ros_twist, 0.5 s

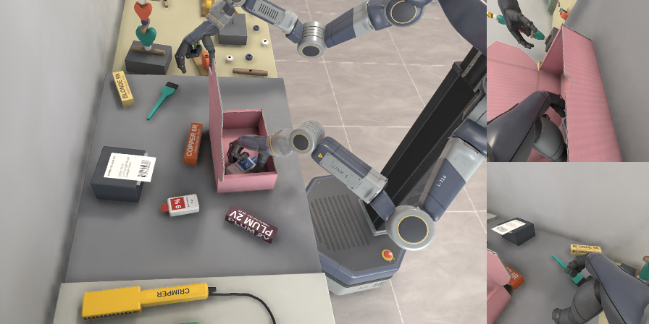R 644 -280 112, 4 52 -86, 100 -8 0, 66, tips 15 6 124, 24 87 126, 6 88 125, -10 40 66, -21 39 59. L 569 38 23, 43 20 -88, -42 91 0, 57, tips 15 -11 125, 24 -83 125, 6 -82 125, -10 -40 64, -22 -40 59. Base. Camera 788 624 888, -21 -56 -80, -97 22 10

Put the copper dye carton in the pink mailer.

right_twist: {linear: {x: 0.000, y: 0.000, z: 0.000}, angular: {x: 0.00, y: 0.00, z: 0.00}}
right_gripper: {position: 0.066}
right_thumb: {thumb_x: 0.000, thumb_y: 0.000, thumb_z: 0.000}
right_index: {index_x: 0.000, index_y: 0.000, index_z: 0.000}
right_middle: {middle_x: 0.000, middle_y: 0.000, middle_z: 0.000}
right_ring: {ring_x: 0.000, ring_y: 0.000, ring_z: 0.000}
right_little: {little_x: 0.000, little_y: 0.000, little_z: 0.000}
left_twist: {linear: {x: -0.001, y: 0.000, z: 0.090}, angular: {x: 0.00, y: 0.00, z: 0.00}}
left_gripper: {position: 0.057}
left_thumb: {thumb_x: 0.000, thumb_y: 0.000, thumb_z: 0.000}
left_index: {index_x: 0.000, index_y: 0.000, index_z: 0.000}
left_middle: {middle_x: 0.000, middle_y: 0.000, middle_z: 0.000}
left_ring: {ring_x: 0.000, ring_y: 0.000, ring_z: 0.003}
left_little: {little_x: 0.002, little_y: 0.002, little_z: 0.001}
cmd_vel: {linear: {x: 0.000, y: 0.000}, angular: {z: 0.000}}
